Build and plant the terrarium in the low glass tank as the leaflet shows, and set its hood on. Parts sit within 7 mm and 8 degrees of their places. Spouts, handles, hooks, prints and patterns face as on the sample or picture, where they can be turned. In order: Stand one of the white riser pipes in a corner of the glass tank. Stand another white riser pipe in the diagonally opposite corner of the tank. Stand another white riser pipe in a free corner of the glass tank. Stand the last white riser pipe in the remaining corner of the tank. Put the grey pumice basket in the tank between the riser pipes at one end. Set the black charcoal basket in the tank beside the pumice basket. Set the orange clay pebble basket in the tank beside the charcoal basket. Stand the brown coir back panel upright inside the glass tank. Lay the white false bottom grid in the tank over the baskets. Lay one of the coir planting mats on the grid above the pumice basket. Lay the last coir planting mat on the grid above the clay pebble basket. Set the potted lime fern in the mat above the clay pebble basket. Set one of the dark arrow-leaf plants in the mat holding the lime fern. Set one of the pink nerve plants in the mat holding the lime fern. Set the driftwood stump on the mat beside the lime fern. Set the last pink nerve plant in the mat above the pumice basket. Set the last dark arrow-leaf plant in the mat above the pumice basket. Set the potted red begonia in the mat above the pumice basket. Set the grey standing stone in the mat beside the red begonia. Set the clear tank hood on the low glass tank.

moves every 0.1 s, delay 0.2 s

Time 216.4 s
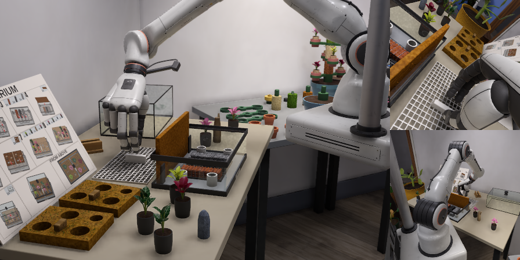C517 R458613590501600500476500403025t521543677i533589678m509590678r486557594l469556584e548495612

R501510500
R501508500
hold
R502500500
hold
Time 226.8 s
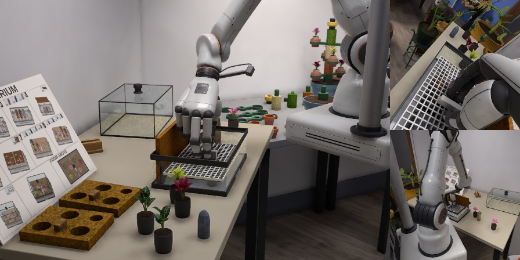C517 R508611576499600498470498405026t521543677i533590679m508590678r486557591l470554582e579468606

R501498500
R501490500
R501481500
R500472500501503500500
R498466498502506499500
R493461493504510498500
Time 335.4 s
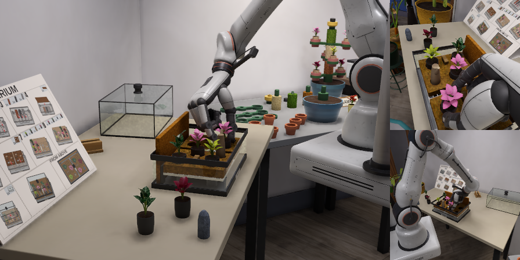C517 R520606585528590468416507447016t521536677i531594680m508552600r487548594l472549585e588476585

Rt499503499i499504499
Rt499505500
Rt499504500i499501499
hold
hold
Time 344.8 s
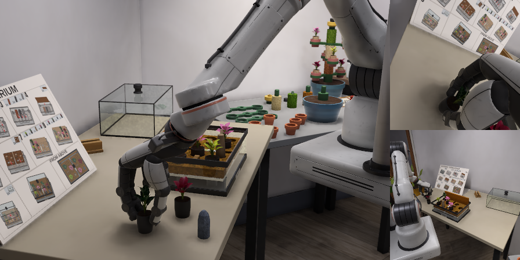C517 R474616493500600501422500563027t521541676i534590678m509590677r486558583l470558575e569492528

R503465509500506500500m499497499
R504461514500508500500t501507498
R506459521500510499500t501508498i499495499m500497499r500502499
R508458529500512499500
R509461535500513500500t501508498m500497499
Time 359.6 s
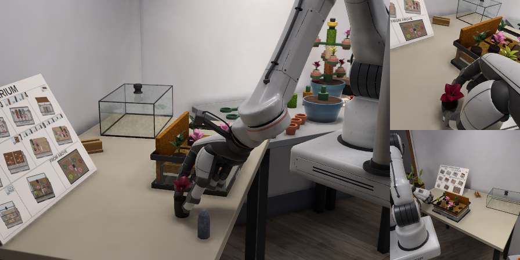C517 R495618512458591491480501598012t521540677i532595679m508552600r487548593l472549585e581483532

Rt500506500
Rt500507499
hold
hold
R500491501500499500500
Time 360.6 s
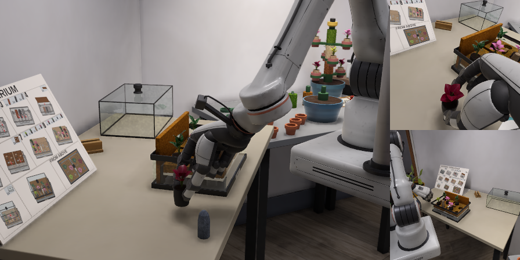C517 R495609512459590488476502597010t520543677i532595679m508552600r487548593l472549585e585480537

R492457523495487498500
R490458531495485498500
R489462538495483498500
R491467541496483498500
R494475539498486499500
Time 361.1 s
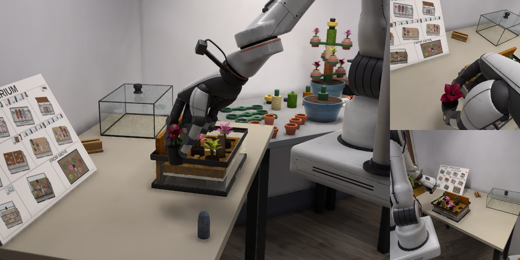C517 R491587523467590471453511588010t520543677i532595679m508552600r487548593l472549585e602470557

R497482536499488499500
R499486534499489499500
R501488533499490500500
R503490531500491501500
R504491530501491501500
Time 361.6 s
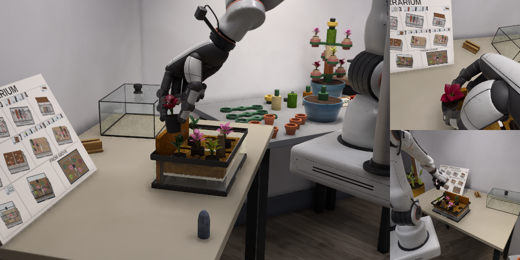C517 R489576542479589459433517572010t520543677i532595679m508552600r487548593l472549585e618469566

R505492530501491501500
R508494532501491500500
R510495533501491501500
R511496532501491501500
R514497534502491501500
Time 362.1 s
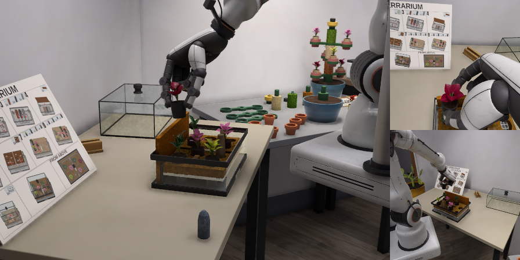C517 R492572559486589456421516559010t520543677i532595679m508552600r487548593l472549585e624469566

R516498535502491502500
R517499536502491503500
R518501537502491503500
R520504538503491503500
R521509541503490504500
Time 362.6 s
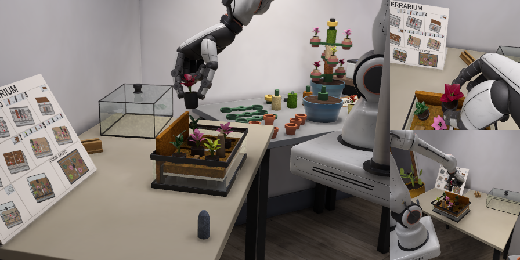C517 R500571578489589456412512546010t520543677i532595679m508552600r487548593l472549585e627470562

R522513542502490504500
R518519539502492503500
R514526532502493503500
R509531520502494502500
R505534510501497501500
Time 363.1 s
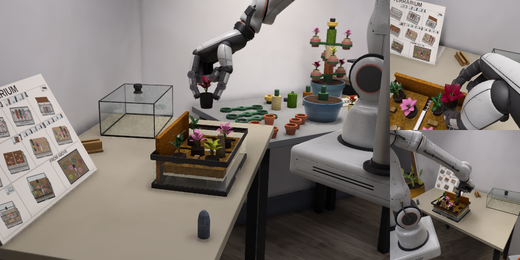C517 R511579599490590458405504531009t520543677i532595679m508552600r487548593l472549585e620469563

R502532503501499500500
R501529500
R501522499
R501517499
R501509500
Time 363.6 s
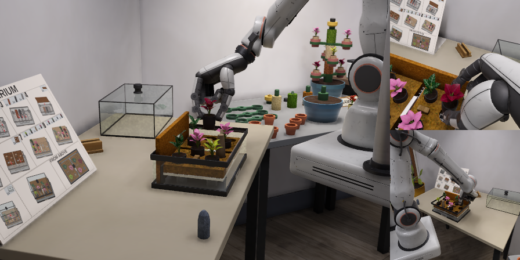C517 R512596603490590458404502526009t520543677i532595679m508552600r487548593l472549585e608469573

R501503500
hold
hold
hold
hold
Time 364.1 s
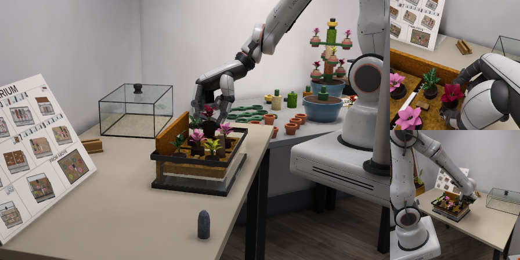C517 R512599603490590458404502527009t520543677i532595679m508552600r487548593l472549585e605470576

R501499499
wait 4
R502500500
R503501500
R502501500
R501503500
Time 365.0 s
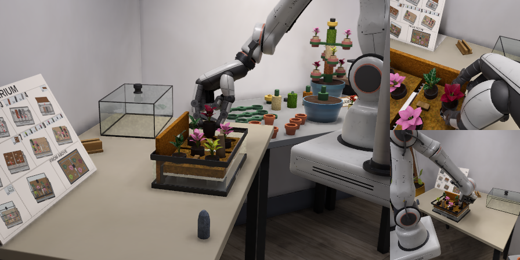C517 R513599603490590458404502527009t520543677i532595679m508552600r487548593l472549585e605470576

R501505500
R501507500
R501508500
R501508500
R501507500
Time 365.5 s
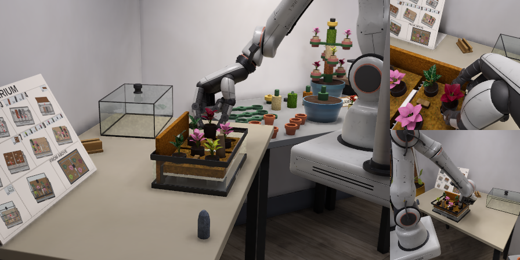C517 R513602603490590458404502526009t520543677i532595679m508552600r487548593l472549585e604470577

R500505500
R501504500
R501502500
hold
hold
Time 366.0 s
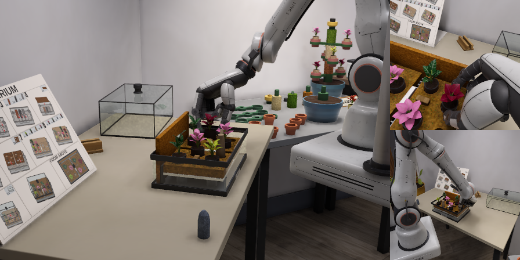C517 R513606603490590458404502526009t520543677i532595679m508552600r487548593l472549585e601471579

Rt502489500i500499500
Rt504489500i500499500
Rt505488500i500501500
Rt500494500i500501500
Rt498500500
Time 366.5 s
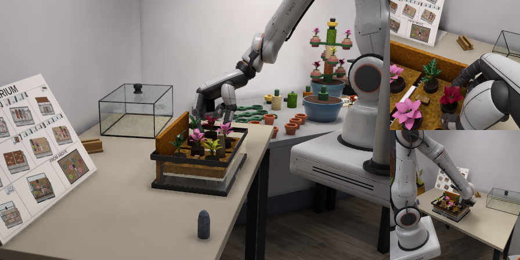C517 R513606603490590458404502527019t523533677i532594679m508552600r487548593l472549585e601471579

Rt497504500i499502499
Ri498503500
Ri498503500
Ri499501500
Ri500501499
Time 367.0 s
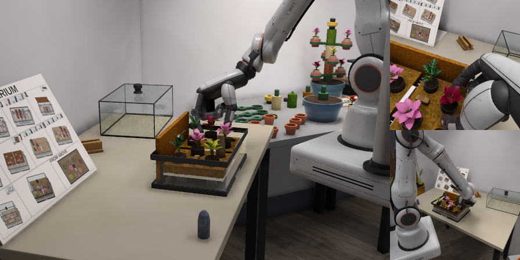C517 R513606603490590458404502527020t522533677i531598679m508552600r487548593l472549585e601471579

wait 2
R501495505
R501489509
R501483511
R501479510
R501473507
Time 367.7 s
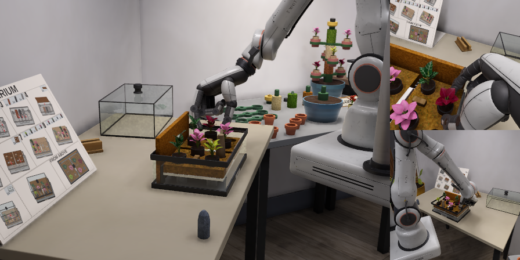C517 R513603605490590458404502527020t522534677i530599678m508552600r487548593l472549585e602471579

R500467501
R500465489500501498500
R499466477500503495500
R498474465501505493500
R497484457501506492500
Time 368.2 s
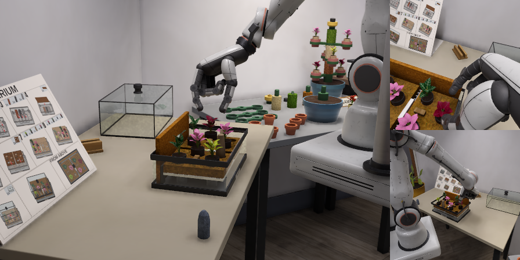C517 R513587605491591459404504528020t521534677i530599678m508552600r487548593l472549585e611469571

R497490456500506492500
R497492458499507492500
R497495461499508492500
R497496461499508492500
R497497461499508492500
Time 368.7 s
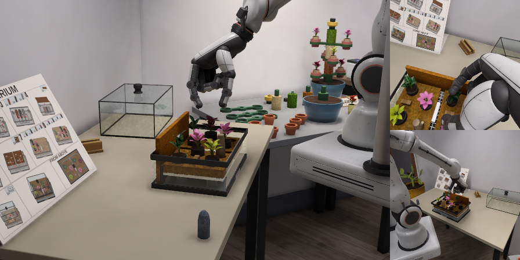C517 R511580582500592461410517540020t521534677i530599678m508552600r487548593l472549585e626470561

R498498462500509492500
R498499461500511493500
R498499460500512494500
R498500459500512494500
R498501458501513495500
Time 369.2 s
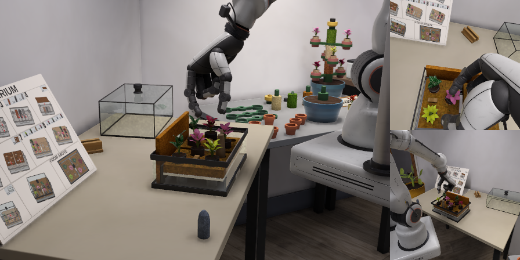C517 R510579560506592461422529556020t521534677i530599678m508552600r487548593l472549585e630470565

R498502455502514496500
R499503451504516496500
R499504450505516497500
R498506451506516498500
R498507452507515498500
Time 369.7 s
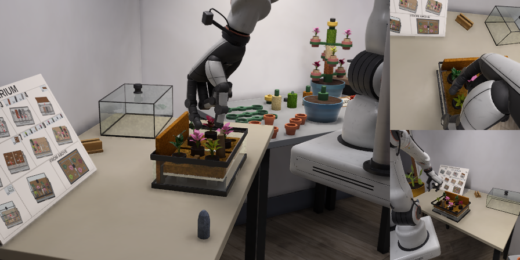C517 R508580536503594466443530577020t521534677i530599678m508552600r487548593l472549585e621469567

R499508453508515498500
R499510453509514499500
R498514452510514499500
R498517453509513498500
R498521455509512497500
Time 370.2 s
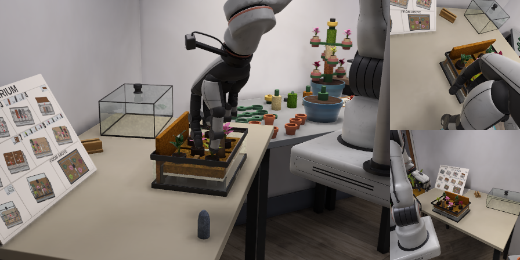C517 R507585509496599483468515594020t521534677i530599678m508552600r487548593l472549585e599471553

R498524462508510497500
R499528469506508498500
R499526480504506498500
R499522491503504498500
R499514498501502499500
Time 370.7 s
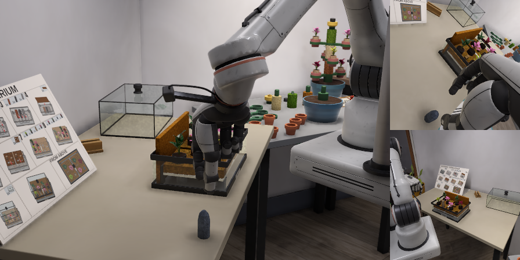C517 R506597489498600501488498599020t521534677i530599678m508552600r487548593l472549585e580487526

R500506501
hold
hold
hold
hold
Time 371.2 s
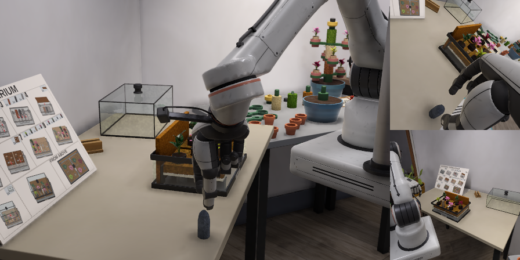C517 R505602487499600504491496600020t521534677i530599678m508552600r487548593l472549585e576492521

hold
R500499502
hold
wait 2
R500506501
R500513500
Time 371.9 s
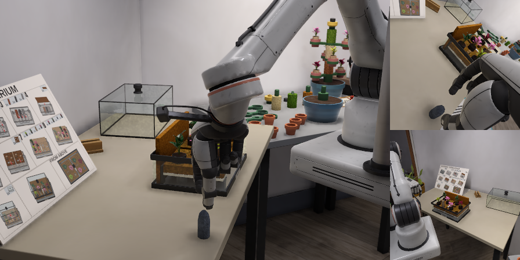C517 R505602488499600503491497600020t521534677i530599678m508552600r487548593l472549585e576492521

R500517500
R500517501
R501516501
R501514501
R501511501
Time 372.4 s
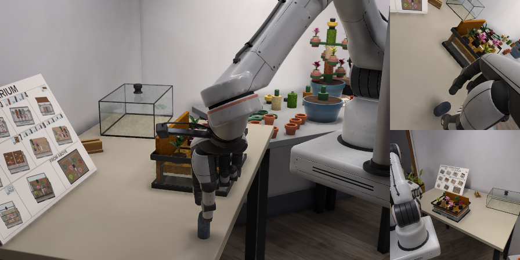C517 R505610487499600504491496600020t521534677i530599678m508552600r487548593l472549585e574495519

R500508501
R500504501
hold
hold
Rt500511500i500496501
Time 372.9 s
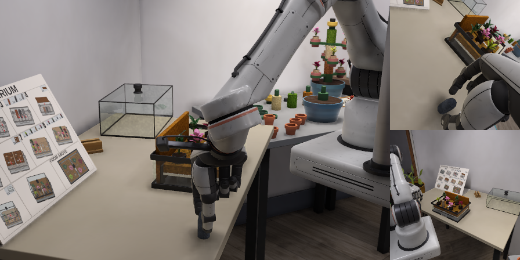C517 R505615487499600503491496600020t521534677i530599678m508552600r487548593l472549585e573497517

Ri501496501
Ri501496501
Ri501495500
Ri500495500
Ri500494499
Ri499494499
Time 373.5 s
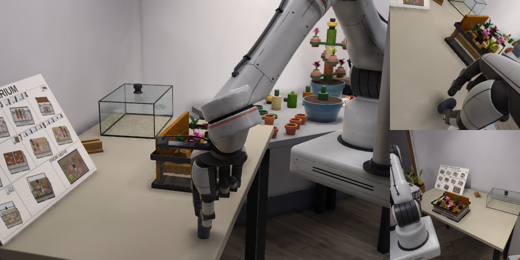C517 R505615487499600503491497600007t522544677i531594679m508552600r487548593l472549585e573497518

Ri499493499
Ri499494499
Rt500502499i499493499
Rt500504498i500493498
Rt500506497
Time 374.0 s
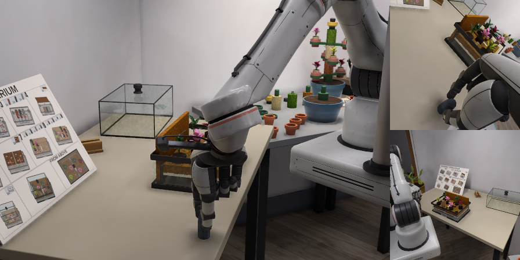C517 R505615487499600503491497600004t521543677i531586679m508552600r487548593l472549585e573497518

R501498501t500509497
R501490501500501500500t501511498
R500482502500502500500t503512499
R500475504500503500500
R501471506500505500500
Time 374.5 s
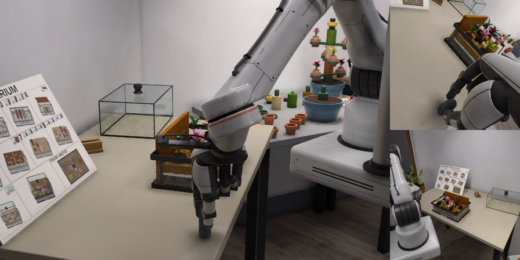C517 R505613487499600504492496600002t520544676i531585678m508552600r487548593l472549585e573496518

R502466512500507500500
R504464520500509500500
R505464529500511499500
R507466536500513499500
R507470541501515500500
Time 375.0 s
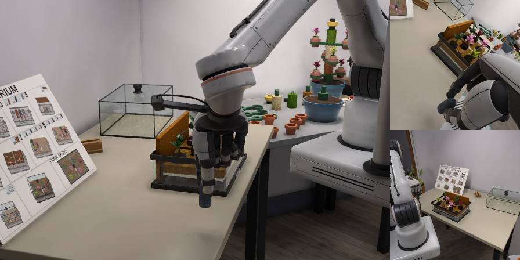C517 R506597492499600503502497600001t521546677i531587679m508552600r487548593l472549585e576490525

R508474545501516500500
R509478548501517499500
R510481550501518499500
R510484551501518499500
R509487551501518499500
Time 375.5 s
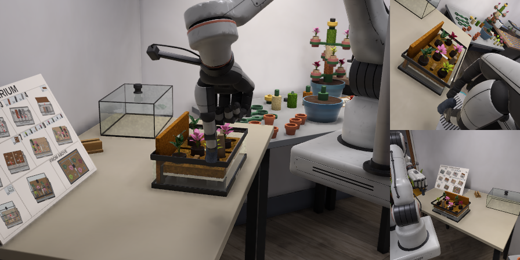C517 R510581514500600502530498595001t521547677i531587679m508552600r487548593l472549585e582480539

R509490552502518499500
R510492551502518499500
R510494551501518499500
R510495552501518499500
R510497552502517500500
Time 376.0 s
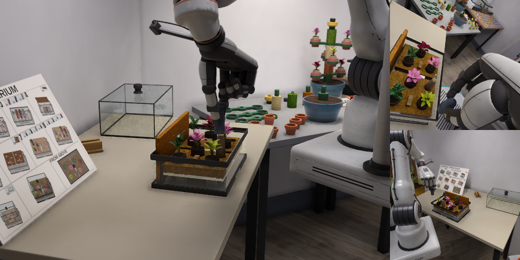C517 R516575542501600502560498580001t521547677i531587679m508552600r487548593l472549585e587475552

R511499553502517500500
R511501552501516499500
R510503552501515499500
R509505549502514499500
R510508547502512499500
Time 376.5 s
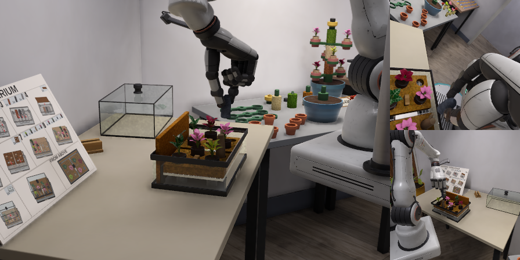C517 R521573570502600501582498557001t521547677i531587679m508552600r487548593l472549585e591473562

R509512543501510500500
R507516537501508500500
R505523524501506500500
R503529511501503500500
R502529504
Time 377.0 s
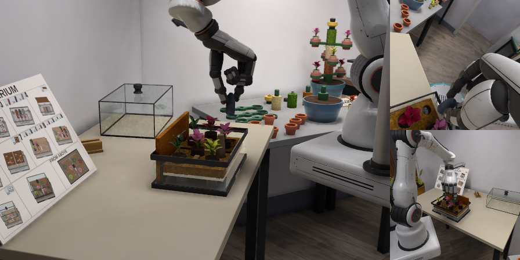C517 R526579594503600501593497538001t521547677i531587679m508552600r487548593l472549585e589473568

R502525501
R502521500
R501516500
R501507500
hold
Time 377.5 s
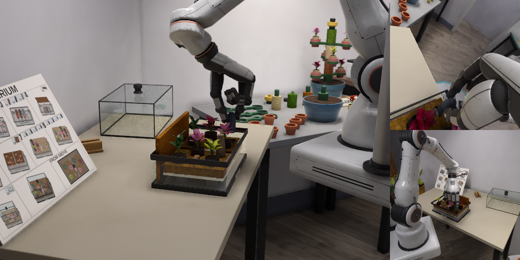C517 R527594597504600502594496535001t521547677i531587679m508552600r487548593l472549585e582476569

hold
hold
R501500501
hold
R501500500
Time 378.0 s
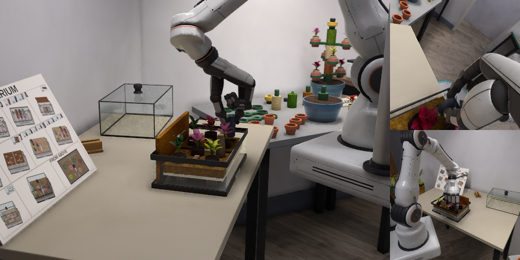C517 R527596597503600501594497535001t521547677i531587679m508552600r487548593l472549585e581476570

R502501499501500500500
R502503499
R502504500
R502504500500500501500
R501505500
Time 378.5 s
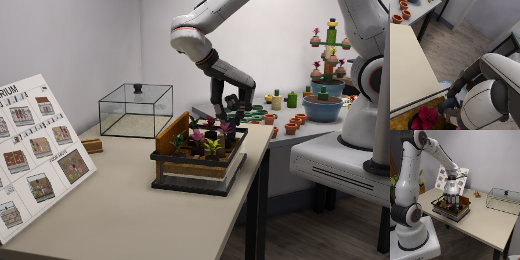C517 R527597596503600502594496535001t521547677i531587679m508552600r487548593l472549585e581476569

R501506500
R501508500
R501508500
R501507500
R501505500
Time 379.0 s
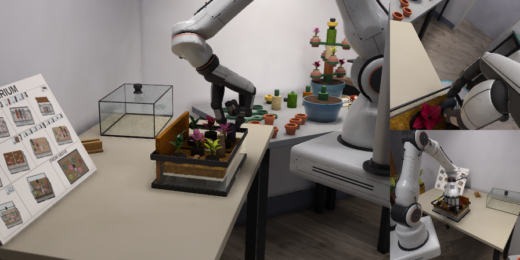C517 R527601596503600502594497535001t521547677i531587679m508552600r487548593l472549585e579477570

R501504500
R501503500
hold
hold
hold
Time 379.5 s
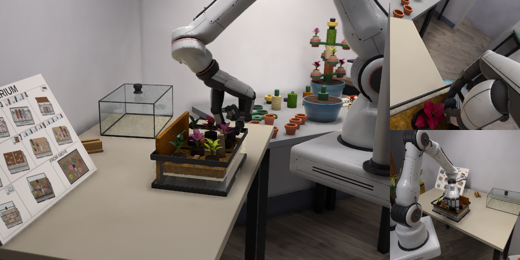C517 R527604596503600502594497535001t521547677i531587679m508552600r487548593l472549585e577478570

hold
hold
R502499500
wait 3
Rt501491500i500504500
Rt502492499
Rt503492499i500504500
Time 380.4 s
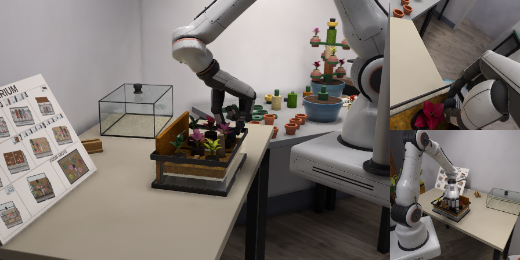C517 R527604596502600502594497535001t521547677i531587679m508552600r487548593l472549585e578478570

Rt500496500i499504500
Rt499501501
R501500500i499501500
Rt499503500
Rt499502500
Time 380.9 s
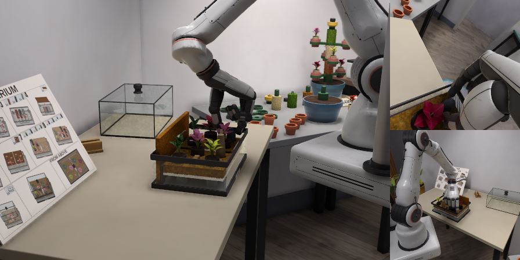C517 R527604596502600502594497535013t522538677i531593679m508552600r487548593l472549585e578478570

Ri500501500
Ri500501499
hold
hold
R501494500
R501488500
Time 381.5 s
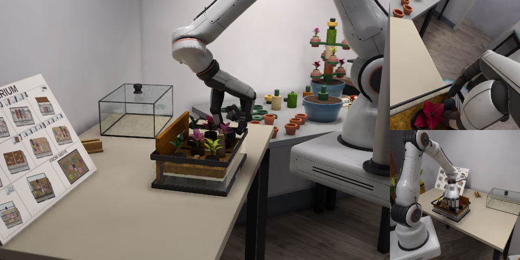C517 R527604596502600502594497535010t521541677i530593678m508552600r487548593l472549585e578478570

R501485500
R501486500
R501491501
hold
hold
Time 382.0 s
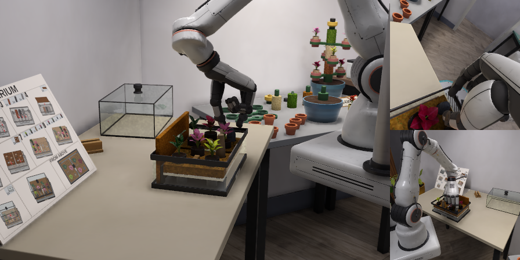C517 R527598596502600502594497535010t521541677i530593678m508552600r487548593l472549585e581476569

hold
R501487500t500496499i503502500m499500524r499509500l499505497
R499474502500499500500m500536573
R492465510500495500500t500497500i503502500m501538567
R484464520500490500500m502539541l500502501
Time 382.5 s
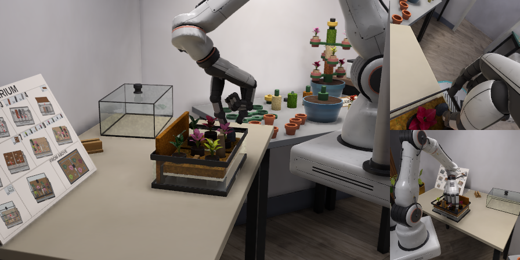C517 R527594596502600502594497535012t521539676i532594678m507550617r486553593l471552583e582476569

R476470529500487500500m501519511
R471478535500485500500
R469484538500483500500l500501501
R470487538501482500500
R471490537501481501500
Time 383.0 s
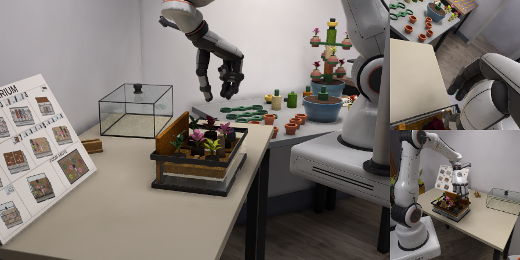C517 R515579610502600501583498555037t521537677i534596678m509596678r486557594l470555584e584475571

R471492535501481501500
R473493534501482501500
R473494534501481502500
R474495533500481502500
R474495533500482501500
